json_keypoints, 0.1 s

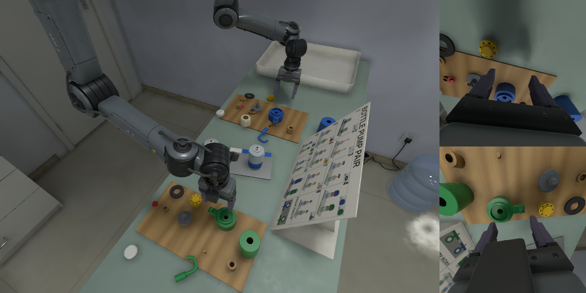R 357 -184 92, 0 0 -100, -94 -35 0, 72. L 204 439 73, 5 -17 -98, 94 34 -1, 72. Base. Camera 595 -400 724, -46 46 -76, 73 68 -4
{"right": {"points": [356.7, -184.0, 212.3, 399.7, -167.8, 92.4, 313.9, -199.8, 92.2]}, "left": {"points": [198.8, 458.8, 190.8, 247.9, 454.4, 72.0, 161.0, 422.9, 73.3]}, "base": [0.0, 0.0, 0.000]}

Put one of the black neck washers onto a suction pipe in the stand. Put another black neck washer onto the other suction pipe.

{"right": {"points": [356.5, -185.4, 201.3, 399.9, -169.2, 81.5, 314.0, -201.2, 81.1]}, "left": {"points": [196.9, 469.1, 178.8, 246.0, 464.1, 60.1, 158.6, 433.9, 61.2]}, "base": [-0.1, 0.2, 0.000]}
